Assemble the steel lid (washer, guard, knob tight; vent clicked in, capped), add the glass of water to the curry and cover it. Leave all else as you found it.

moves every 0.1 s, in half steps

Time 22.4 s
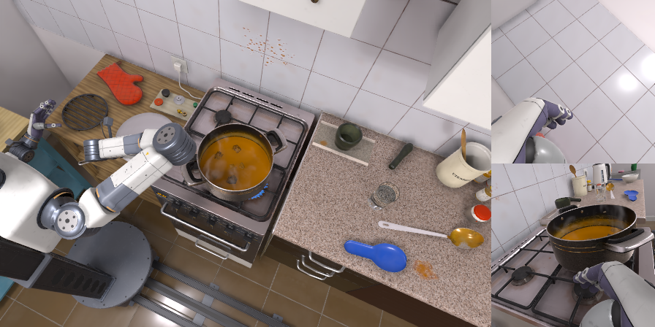C564 R422760400524568569595498469096t515488623i521606624m504606625r487607622l472604602e456695360 L301791450591483538541528413096t515512623i521394624m504394625r487393622l472396602e236785342

hold
Lm500502500
Li498500500m500519499r500511501l500502501
Li496500500m500544485r500542494l502524507
Li495500500m502554462r502563467l506554496
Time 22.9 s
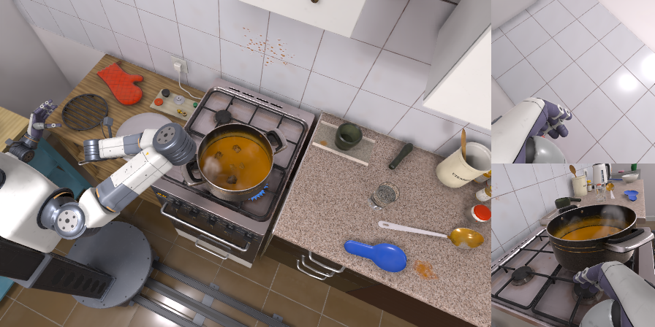C564 R422760400524568569595498469096t515488623i521606624m504606625r487607622l472604602e456695360 L301791450591483538541528413085t515512623i518395624m504429617r487424620l473412608e236785342

Lm502540457r503550448l507560468
Li498500500m502517470l505537455
Ll501510466
Lm500501494l500500486
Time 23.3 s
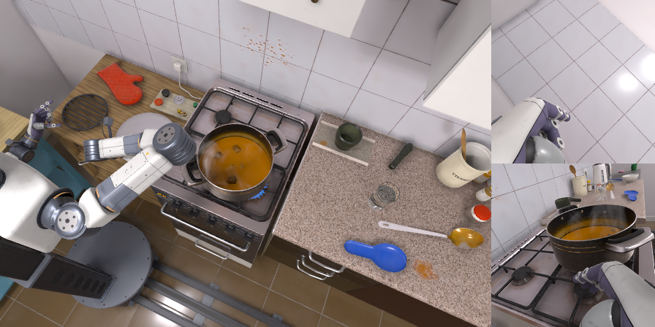C564 R422760400524568569595498469096t515488623i521606624m504606625r487607622l472604602e456695360 L301791450591483538541528413071t515512623i515395624m506457578r490461571l478462564e236784342

Lm500500495r500499495l500499494
R491512495494500509500e496492501
R474532489486502521500e490482506 Lr500500498
R459546483479504534500e481478507 Lr500500499
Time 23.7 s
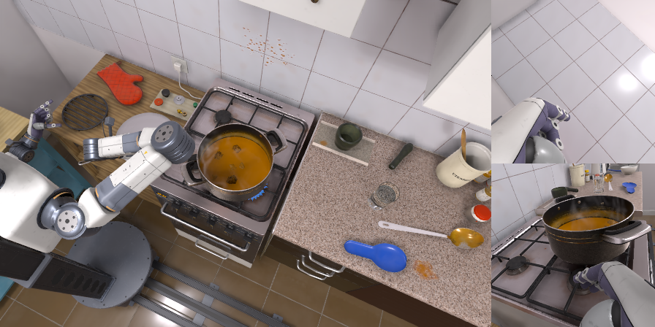C564 R419764398518574565595505468096t515488623i521606624m504606625r487607622l472604602e455693360 L301791450591483538541528413072t515512623i515394624m506457574r490460567l479461560e236784342

R448552478477506539500e495494505
R439550473474506545500e506518502
R432548469472508549500e515534500
R424540465472510550500
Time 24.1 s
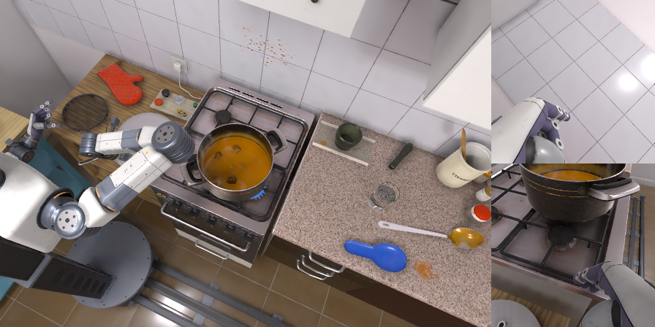C564 R405774392496587550587527460096t515488623i521606624m504606625r487607622l472604602e455695361 L301791450591483538541528413072t515512623i515394624m506457574r490460566l479461560e236784342

R415534461473512553500
R405522460472514557500e515554498
R401512461472516557500e515556500
R398498462472516557500
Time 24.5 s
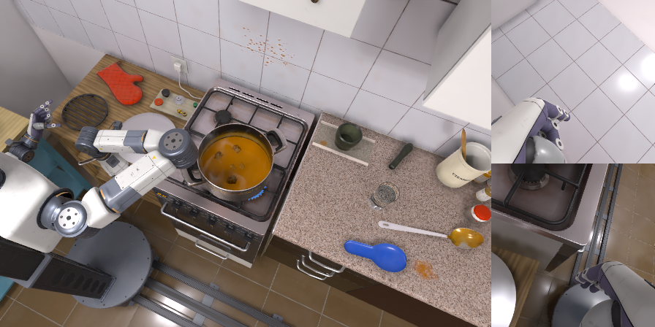C564 R384778383466587535567549444096t515488623i521606624m504606625r487607622l472604602e457705362 L301791450591483538541528413072t515512623i515394624m506457574r490460566l479461560e236785342

R400486465472518557500
R401476469473520555500
R403466474473522553500
R410458480476522551500
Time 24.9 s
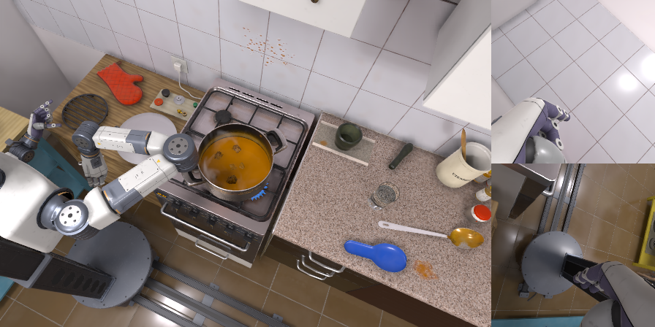C564 R363773377440575527537556426096t515488623i521606624m504606625r487607622l472604602e458714363 L301791450591483538541528413072t515512623i515394624m506457574r490460566l479461560e236784342

R419452486477522548500
R428450491478520544500
R435448497479520540500
R454462500486514529500
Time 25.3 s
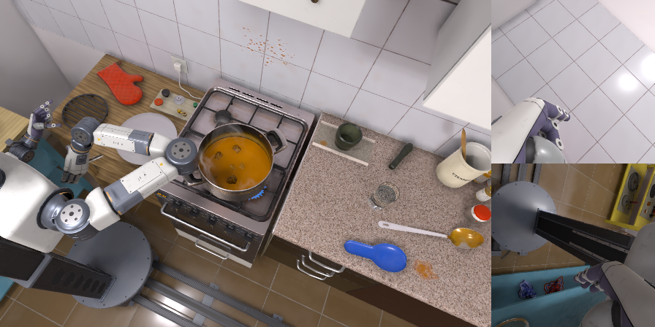C564 R348762376424560527509551415096t515488623i521606624m504606625r487607622l472604602e458720363 L301791450591483538541528413072t515512623i515394624m506457574r490460566l479461560e236784342

R479480501494508515500
hold
hold
R500500500
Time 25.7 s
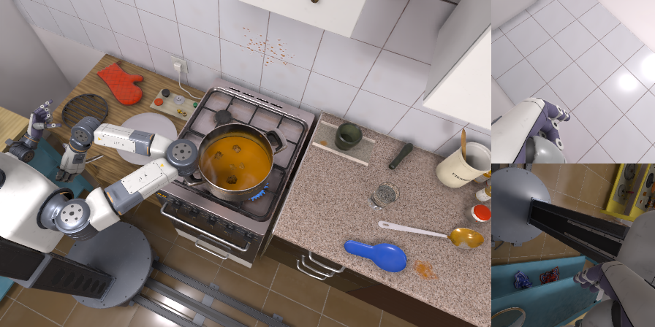C564 R347760376423557528506550414096t515488623i521606624m504606625r487607622l472604602e458722363 L301791450591483538541528413072t515512623i515394624m506457574r490460566l479461560e236784342

B500500499
B500499493
B500497481
B500495467
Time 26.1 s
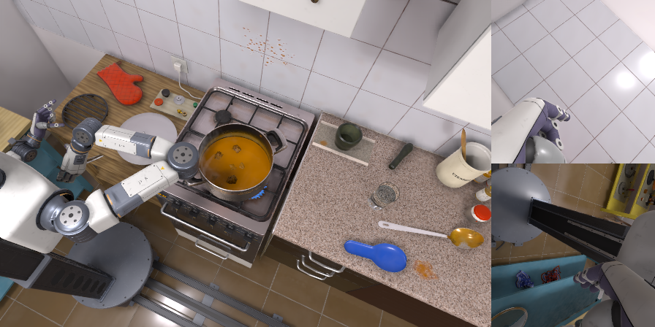C564 R348760375424557530504550414096t515488623i521606624m504606625r487607622l472604602e459722360 L304792451592483535539528412072t515512623i515394624m506457574r490460566l479461560e237784344

B500494455
B500493444
B501491436
B502490429
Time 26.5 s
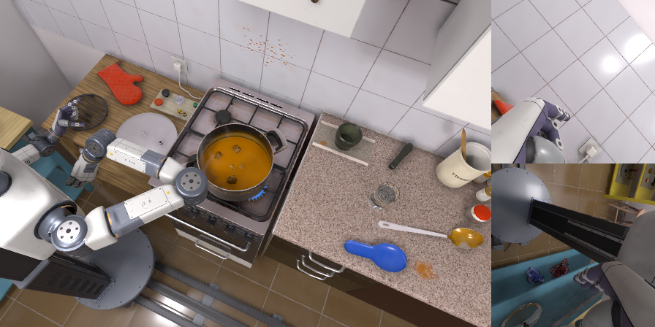C564 R362760370430557543488550414096t515488623i521606624m504606625r487607622l472604602e467722338 L332791452597482518523528407072t515512623i515394624m506457574r490460566l479461560e245784357

B502490424
B502490422
B503490420
B503491423
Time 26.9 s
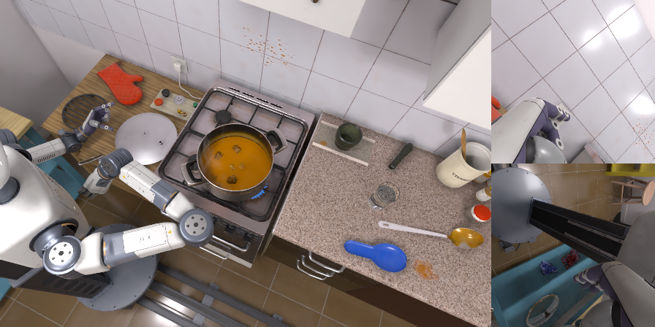C564 R377760361442557558469551419096t515488623i521606624m504606625r487607622l472604602e472722306 L367791448598482496501528404072t515512623i515394624m506457574r490460566l479461560e260784375

B503492428
B504494435
B504495444
B502496455
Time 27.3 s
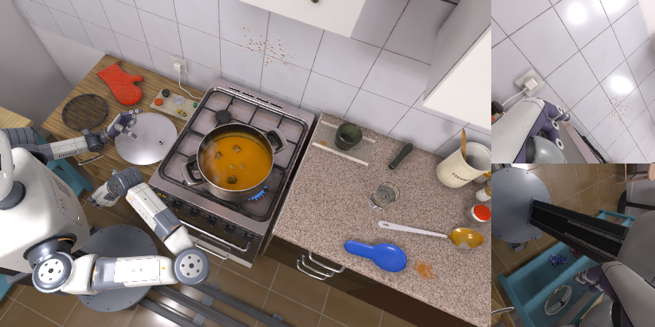C564 R388760352453557568455550426096t515488623i521606624m504606625r487607622l472604602e471722279 L394792439596483478483528405072t515512623i515394624m506457574r490460566l479461560e277784388

B502497467
B501498479
hold
hold
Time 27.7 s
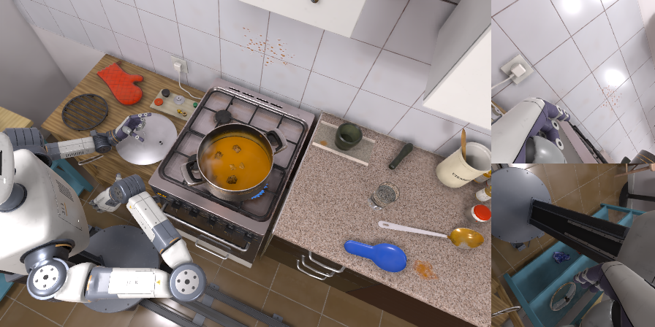C564 R391760349457557570451550429096t515488623i521606624m504606625r487607622l472604602e470722270 L401791436595483473478528406072t515512623i515394624m506457574r490460566l479461560e283784391

hold
hold
hold
R498496501501502502500 L500500500499500502500t500499500i500501500
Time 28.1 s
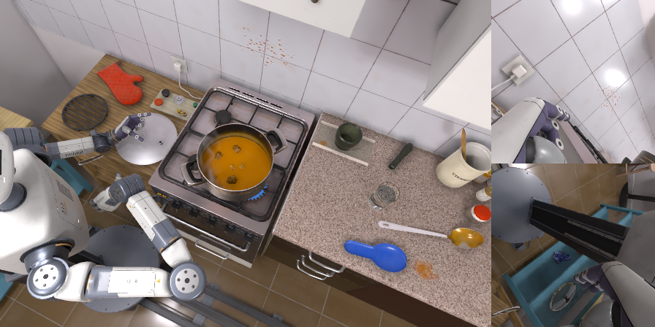C564 R391760349457557570451550429096t515488623i521606624m504606625r487607622l472604602e470722270 L401791436595483473479528406072t515512623i515395624m506457574r490460566l479461560e282784391

R485476510502506517500 L501502513500498508500t500488501i500511501
R470452521501512533500 L502504523500498515500t500488501i500513501
R465436530503518542500 L504506532499498520500t500487499i500515495
R468428535504520547500 L504506532498498522500t500489493i500514487
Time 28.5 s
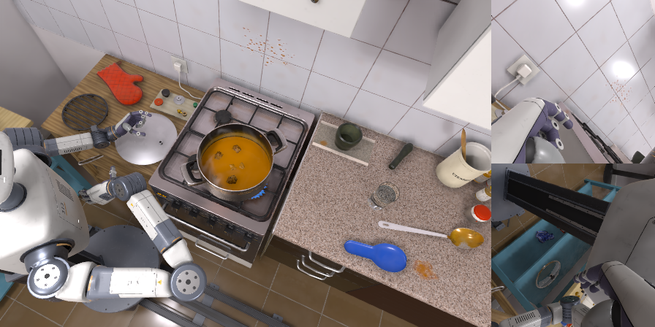C564 R385750354452546575435539435096t515488623i521606624m504606625r487607622l472604602e469725271 L401793441596493474477525406047t515497623i515413622m506457574r490460566l479461560e281783394

R474420536504522549500 L501504533498496524500t500487486i499508491
R479414538503524551500 L499504533498496524500t500491486i500503492
R489410541502526552500 L497506532499496527500i500502495
R499408543502526554500 L497504532499496527500t500495500i501507496m500500499r500500499l500500499
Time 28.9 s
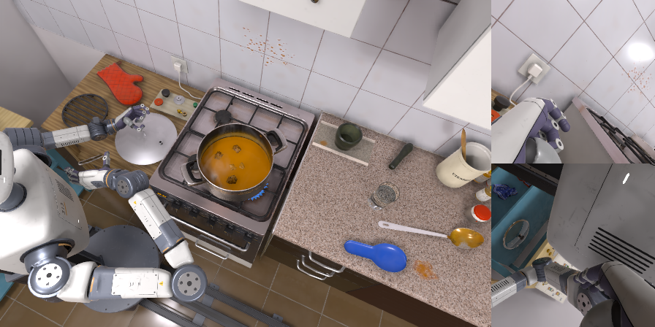C564 R382731362453527584415512449096t515488623i521606624m504606625r487607622l472604602e469731271 L401794448597510477475520405032t515486609i515420610m506457574r490460566l479461560e279779398

R512406547500528556500 L497504532499496527500t500500499i500501498m500500501r500499500
R522404547497530557500 L496502532499494527500m500500501
R535406549495534559500 L494502531499494529500t500502499
R545410547493534558500 L492502529499494529500t500501500i500499500l501500500
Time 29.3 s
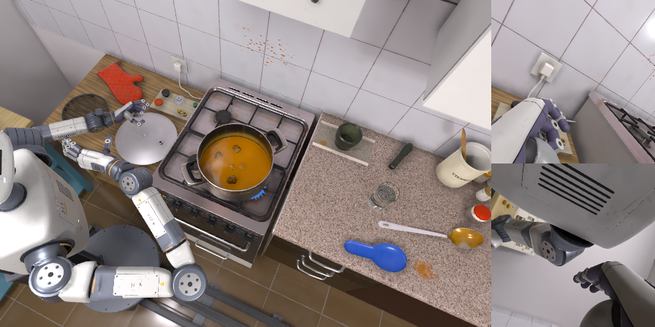C564 R387712372465514593408475469096t515488623i521606624m504606625r487607622l472604602e468736272 L400796454594528480475514404032t515486609i515421609m506457575r490459566l478461559e277775403

R558416547491534558500 L490500528499496529500r500501500
R569424545488536559500 L488500528500496531500
R577434544486536558500 L487498525500496531500
R582444541483536557500 L486496523500494529500
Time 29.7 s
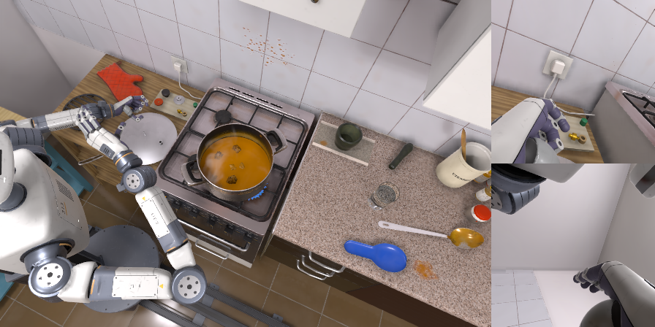C564 R402697382483512598422438494096t515488623i521606624m504606625r487607622l472604602e468733271 L397796460586547483476509403032t515486609i516421609m506457575r490460566l479461559e276769409

R588458536481534557500 L484494521500494529500
R591470533477534556500 L482494520500494531500
R590486528475532555500 L481492518500494531500
R589496524471532554500 L479490517500494531500e496458536
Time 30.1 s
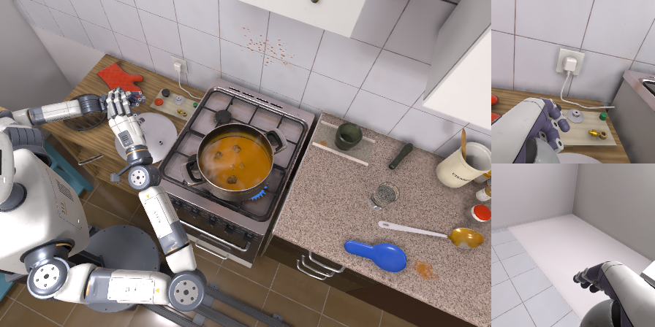C564 R421692388498525597454414522096t515488623i521606624m504606625r487607622l472604602e469723266 L393796464575565486479504402032t515486609i516421609m506457575r490460566l479461559e275762415

R583510516470528552500 L478490513500494529500e497456534
R576518510468526549500 L478488511500494529500
R569528506464524548500 L477486510500494529500
R558536501463520546500 L475486508501494527500
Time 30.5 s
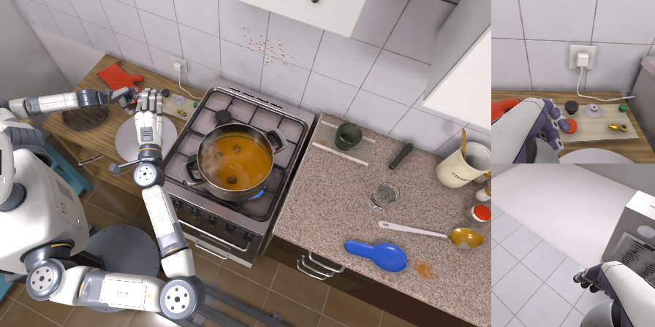C564 R435696390502544590487411544096t515488623i521606624m504606625r487607622l472604602e468709261 L389794466563577489482501402032t515486609i516421609m506457575r490460566l479461559e274754422

R547542494463516544500e481418472 L474486505501494527500
R539546488462514542500 L474484503503494528500
R529546483462510540500 L475482502503494526500
R520548479463508538500 L475482502503494526500e507484514
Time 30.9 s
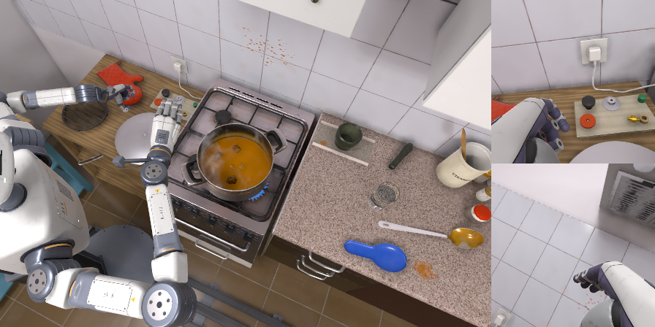C564 R443708387491568573521429568096t515488623i521606624m504606625r487607622l472604602e464693255 L382791467546589494487500401032t515486609i516421609m506457575r490460566l479461559e275748426

R511548474462506535500 L475482502502496525500e510496511
R503544472462502533500 L475482500502496523500
R496540470465500530500 L476480498503494521500
R490536468467498529500 L476480498503494521500
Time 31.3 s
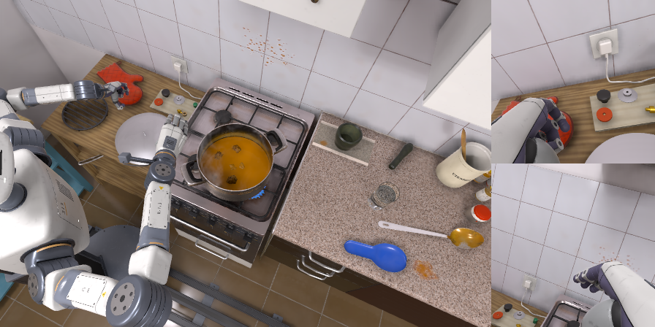C564 R443717380475580555535455582096t515488623i521606624m504606625r487607622l472604602e453671254 L376787467531595497491499400032t515486609i516421609m506457575r490460566l479461559e276747428

R491532464468498527500e371352555 L478480498503494519500
R493524465471498523500e388390553 L480484497502496517500
R495516474480498513500e440448531 L486490498501498511500
L496496499
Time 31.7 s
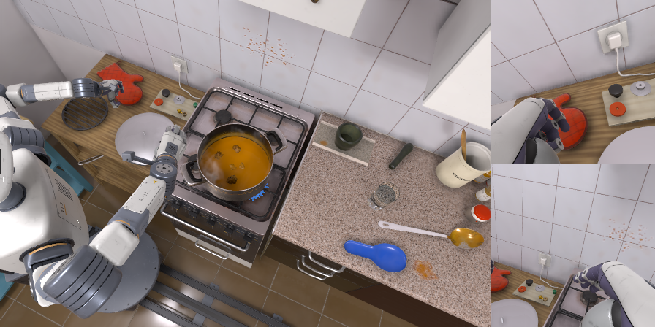C564 R441721374463583541538474588096t515488623i521606624m504606625r487607622l472604602e433650263 L372784467521598499494500400032t515486609i516421609m506457575r490460566l479461559e277744430

R503504497
hold
hold
hold
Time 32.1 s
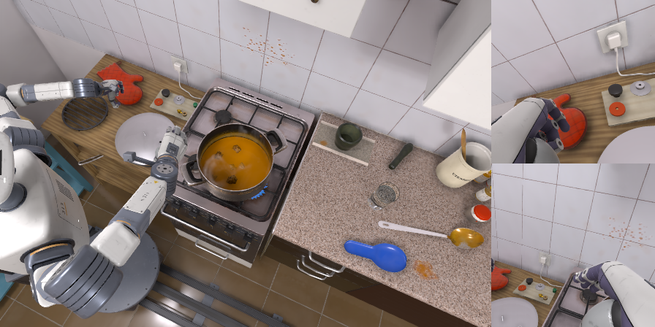C564 R441722374463584541538474589096t515488623i521606624m504606625r487607622l472604602e433649263 L372784467521598499494500400032t515486609i516421609m506457575r490460566l479461559e277743431

hold
R498500499 L500500500
hold
R498500501 L498500501
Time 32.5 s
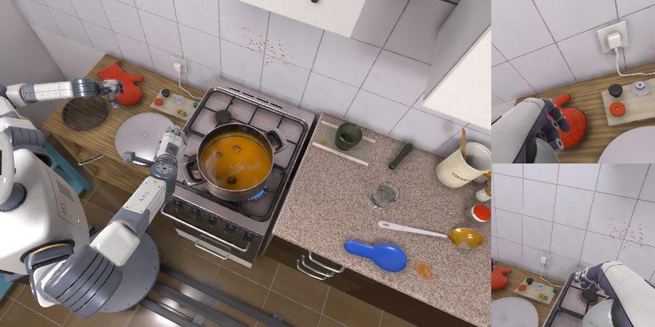C564 R441722373463584541538474589096t515488623i521606624m504606625r487607622l472604602e433649263 L372784467521598499493500400032t515486609i516421609m506457575r490460566l479461559e277743430

R499500502
hold
hold
hold
R497502505
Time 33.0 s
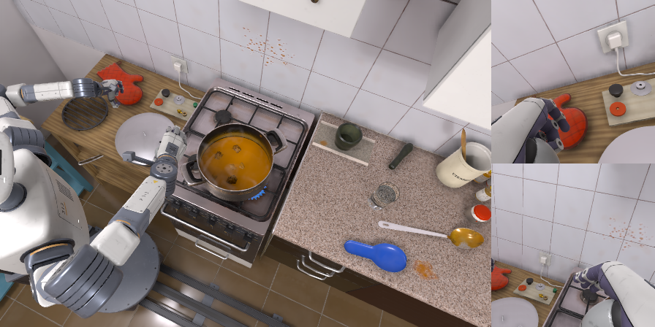C564 R441722374463584541538474589096t515488623i521606624m504606625r487607622l472604602e433649263 L372784467521598499493500400032t515486609i516421609m506457575r490460566l479461559e277744430

R492504514502500501500
R486504523504498499500
R482504530507498498500
R479504534509498498500
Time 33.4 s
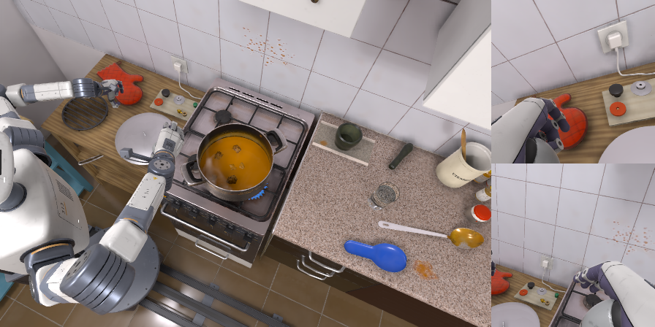C564 R438723379464583543537471588096t515488623i521606624m504606625r487607622l472604602e438653264 L372784467521598499494500400032t515486609i516421609m506457575r490460566l479461559e277744430

R476504537511498499500
R476500537511500499500
R479496534508502500500e564570503
R483494526506502500500e563578498
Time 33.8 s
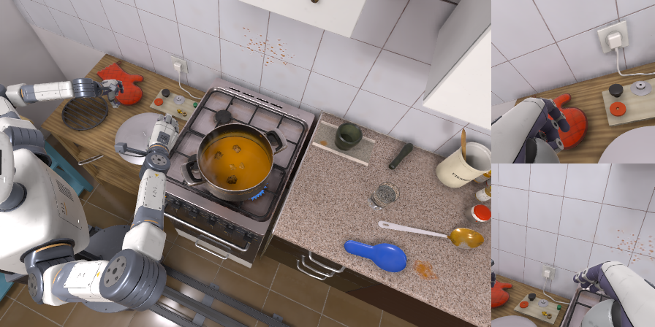C564 R433722386464580548537465586096t515488623i521606624m504606625r487607622l472604602e450665265 L372784467521598499493500400032t515486609i516421609m506457575r490460566l479461559e277744430

R490494516504502499500e561588496
R498490508504504501500e556594490
R505490497499504502500e549594488
R512492487498504501500e542594484
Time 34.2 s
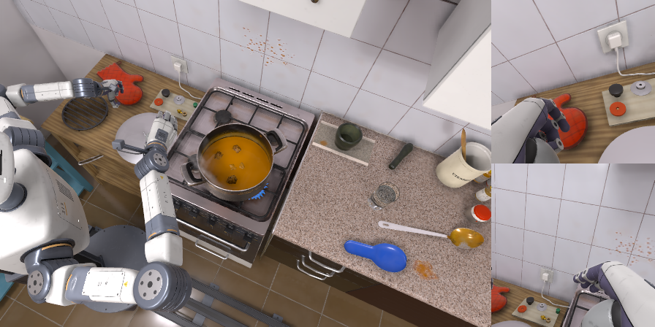C564 R433721387465580549539465585096t515488623i521606624m504606625r487607622l472604602e461683263 L372784467521598499493500400032t515486609i516421609m506457575r490460566l479461559e277744430

R516496477493502502500e534590482
R520498470493502502500e526588480
R523500467491500502500e520582479
R522504464492498500500e514574479
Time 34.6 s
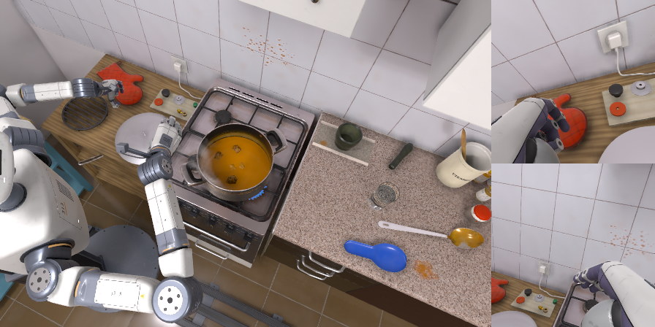C564 R437720381465582546541470586096t515488623i521606624m504606625r487607622l472604602e467701259 L372784467521598499493500400032t515486609i516421609m506457575r490460566l479461559e277744430

R522504464492496500500e508558479
R517506467494496500500e505552483
R513504475496498501500e502536486
R509506482496498501500e501524490
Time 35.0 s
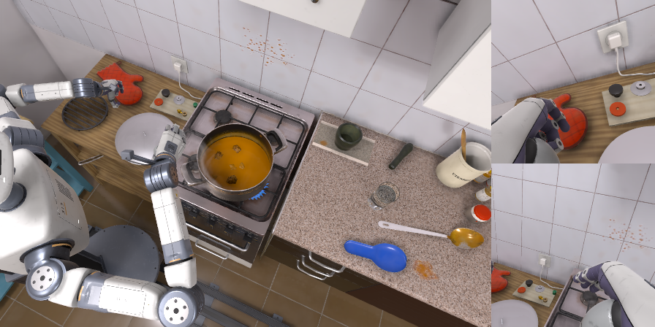C564 R440721375464583542539473588096t515488623i521606624m504606625r487607622l472604602e468711256 L372784467521598499493500400032t515486609i516421609m506457575r490460566l479461559e277743430

R505502489e499510496
Re499504502
hold
R499500502
hold
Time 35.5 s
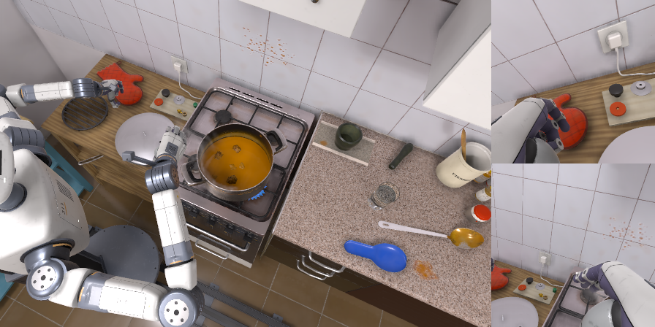C564 R441722374463584541538474589096t515488623i521606624m504606625r487607622l472604602e468713255 L372784467521598499493500400032t515486609i516420609m506457575r490460566l479461559e277744430

hold
hold
R500500500
R502500499
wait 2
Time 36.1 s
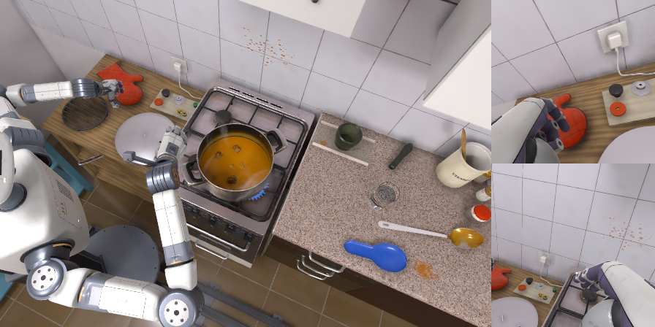C564 R441722374463584541539474589096t515488623i521606624m504606625r487607622l472604602e468713255 L372784467521598499493500400032t515486609i516421609m506457575r490460566l479461559e277744430

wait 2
Le506524493
Le510546486
Le513558481
Le516558479
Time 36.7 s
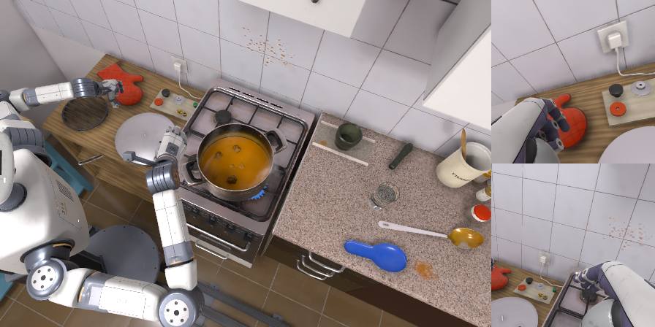C564 R441722374463584541539474589096t515488623i521606624m504606625r487607622l472604602e468713255 L372784467521598499494500400032t515486609i516420609m506457575r490460566l479461559e279751428

Le520560479
Le522560479
L503504503499498502500e527554484
L515512512501498504500
